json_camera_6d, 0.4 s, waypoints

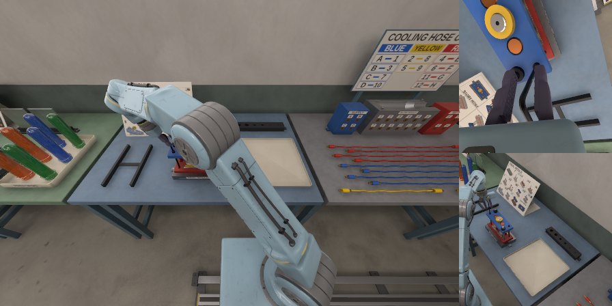R -227 -40 574, 37 60 71, -25 80 -55, 24. Base. Head 0 47. Camera 617, 0 -68 -73
{"arm": {"position": [-0.227, -0.040, 0.574], "rotation": [0.896, -0.024, -0.442, -0.250, 0.797, -0.550], "gripper": 0.024}, "base": [0.000, 0.000, 0.000], "head": [0.000, 0.821]}

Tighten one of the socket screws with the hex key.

{"arm": {"position": [-0.227, -0.046, 0.575], "rotation": [0.912, -0.159, -0.379, -0.153, 0.725, -0.672], "gripper": 0.024}, "base": [0.000, 0.000, 0.000], "head": [-0.002, 0.821]}
